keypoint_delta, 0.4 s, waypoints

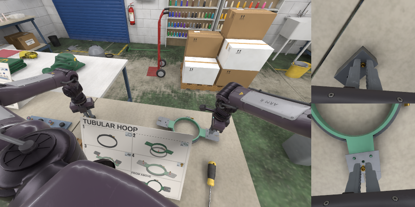R 301 568 344, 0 100 0, 36 0 93, 8. L -411 590 464, 0 100 0, 93 0 36, 9. Base. Head 34 46. Camera 628, 0 72 69, 100 0 0

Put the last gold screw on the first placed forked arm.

R500500500503500507497500493 L499496500492500496510500503 B500500500
